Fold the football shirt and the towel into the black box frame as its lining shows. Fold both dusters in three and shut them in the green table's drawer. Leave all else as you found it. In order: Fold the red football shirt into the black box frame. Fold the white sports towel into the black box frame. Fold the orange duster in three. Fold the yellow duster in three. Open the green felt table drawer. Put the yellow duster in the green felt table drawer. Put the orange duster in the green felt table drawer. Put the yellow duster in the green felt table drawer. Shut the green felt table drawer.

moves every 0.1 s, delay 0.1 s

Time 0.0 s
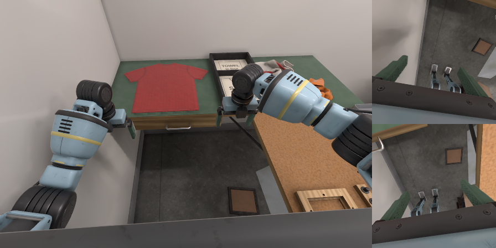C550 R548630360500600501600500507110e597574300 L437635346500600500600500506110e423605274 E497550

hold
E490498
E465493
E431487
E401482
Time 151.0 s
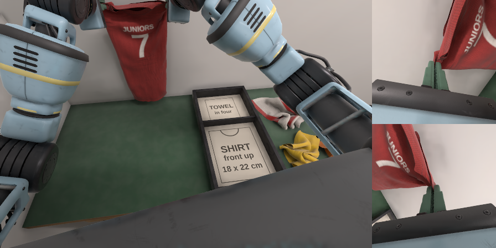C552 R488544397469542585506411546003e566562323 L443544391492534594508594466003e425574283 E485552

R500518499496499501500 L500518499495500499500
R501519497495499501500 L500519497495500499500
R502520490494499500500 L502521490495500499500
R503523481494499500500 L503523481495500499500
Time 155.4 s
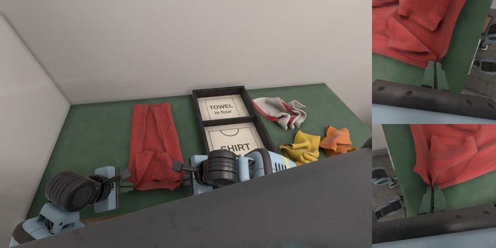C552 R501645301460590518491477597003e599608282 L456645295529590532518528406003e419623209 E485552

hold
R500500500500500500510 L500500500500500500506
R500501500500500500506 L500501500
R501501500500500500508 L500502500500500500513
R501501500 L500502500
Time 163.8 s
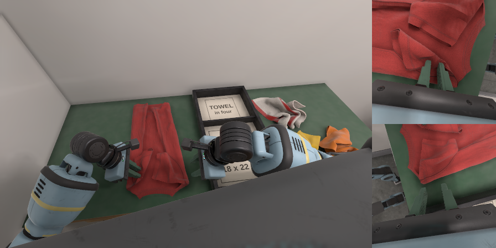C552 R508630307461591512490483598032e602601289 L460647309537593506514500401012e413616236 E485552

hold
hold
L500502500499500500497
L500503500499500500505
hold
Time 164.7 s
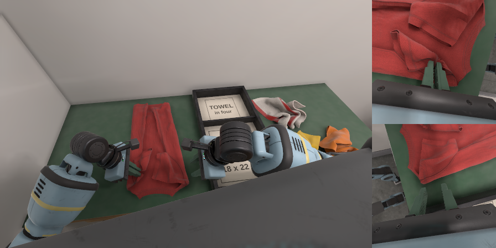C552 R508630307461591512490483598032e602601289 L460647309537593506514500401005e413616236 E485552

hold
L501502500499500500490
hold
hold
L500502500500500500500
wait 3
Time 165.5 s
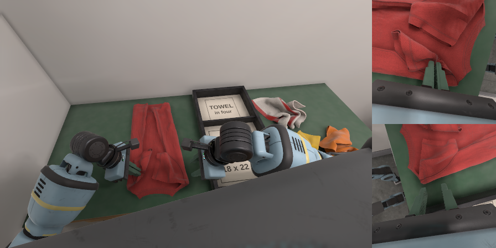C552 R508630307461591512490483598032e602601289 L460647309537593505514500401003e413616236 E485552

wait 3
L503499500
L505495500
L507493500
L507493501
L507496501
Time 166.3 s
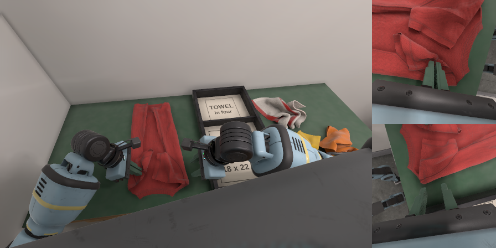C552 R508630307461591512490483598032e602601289 L462645309537593505514500401003e415616237 E485552

L508499501
L509500501
L510501502
L509501501
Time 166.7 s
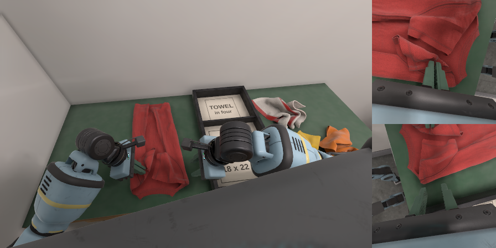C552 R508630307461591512490483598032e603601289 L466645309537593505514500401003e417616239 E485552

L508501501
hold
L502500500
hold
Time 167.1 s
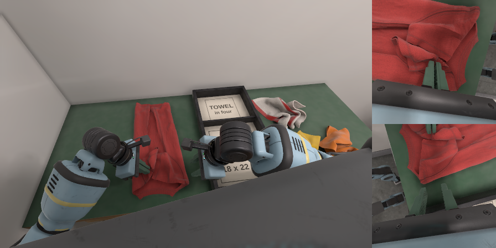C552 R508630307461591512490483598032e602601289 L469645310537593505514500401003e418616239 E485552

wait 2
R496501501 L500501500500500500510
R492502502 L500502500500500500515
R490502503 L500503500
R490502503 L500502500500500500508
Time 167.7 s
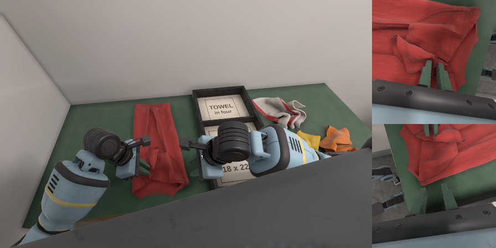C552 R505630307461591512490483598032e600602290 L469645310537593505514500401018e418616239 E485552

R490502502 L500502500
R490502502
R490503503 L497494499
R489504503 L494486499500500500504
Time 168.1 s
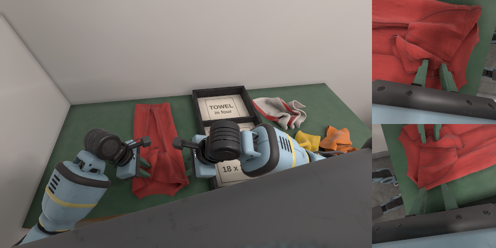C552 R501631308461591512490483598032e596603291 L469646310537593505514500401026e418617239 E485552

R488504503 L493483500
R488503503 L492484501
R489504502498500499500 L486488514503499503500
R488505501497499499500 L479492528506499505500
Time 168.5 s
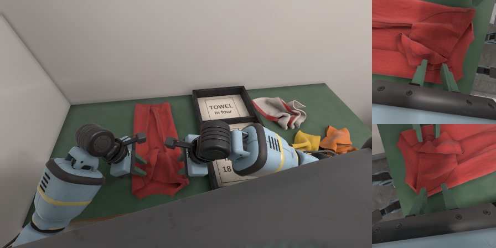C552 R496633310461591512490483598032e590605292 L465639310537593506514501401030e415614242 E485552

R488505501496499500500 L476495534508499506500
R489505501496499500500 L476495535508498506503
R489505501496499500500 L477495534508498506500
R489505501496499500500 L477494534508498506500
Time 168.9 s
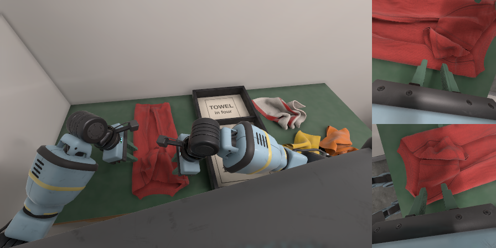C552 R491635310462592506488489599032e584606293 L455636325528595517516513402033e412609249 E485552

R489505501497500500500 L476494535508498507500
R489505501497500499500 L476494535508499507500e499489514
R489506501496499499500 L476494534508499506500
R489505501496499500500 L477494534508498506503
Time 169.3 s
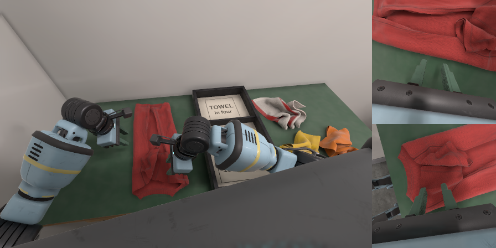C552 R486638311463593500487494599032e579607295 L444634340518594529515526405033e411604255 E485552

R489505501496499500500 L476494534508498506500
R489504501497499500500 L478494532508498506500
R493503500498500500500 L486496519505499504500
hold
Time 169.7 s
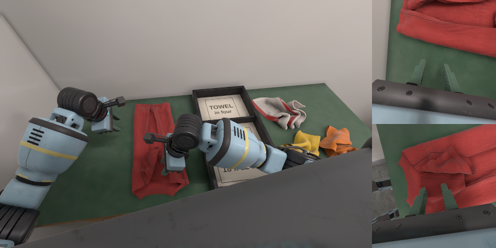C552 R481640311463593495486500599032e574607295 L435632354509592539515537409036e410599260 E485552

hold
hold
hold
hold
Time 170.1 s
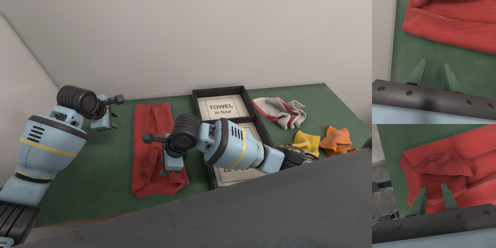C552 R481640311463593495486500599032e574607295 L434631354509591540515538409036e410599260 E485552

R500504500 L500500500
R500509500
R501511500
R501510500
R500506500
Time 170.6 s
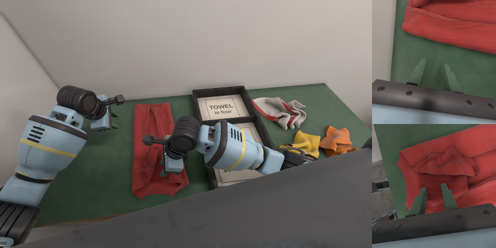C552 R481643311463593495486500599032e575608294 L434631354508591540515538409036e410599260 E485552

hold
hold
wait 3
R500501500
R500502500
